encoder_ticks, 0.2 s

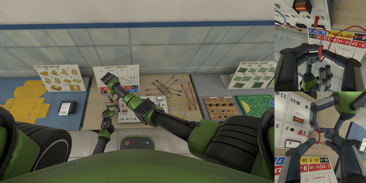R joints -45 36 51 -14 -102 -78, 446 188 189, -36 25 -90, -38 84 38, 23, tips 0 -21 145, 12 19 146, -12 20 147. L joints -9 -32 100 -73 -28 -14, 420 185 142, 81 -36 -46, 32 93 -17, 6, tips 0 12 128, 12 -12 130, -12 -11 130. Torso joints 816. Base. Head 0 62. Camera 96 1 1004, 47 0 -88, 0 -100 0
1540,2452,2627,1893,888,1164,23,0,-21,145,12,19,146,-12,20,147,1943,1686,3180,1216,1728,1887,6,0,12,128,12,-12,130,-12,-11,130,816,0,0,2048,2048,2753

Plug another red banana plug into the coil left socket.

1537,2447,2622,1894,897,1169,23,0,-21,145,12,20,146,-12,20,147,1943,1686,3180,1216,1728,1887,0,0,7,126,12,-8,128,-12,-6,128,816,0,0,2048,2047,2753
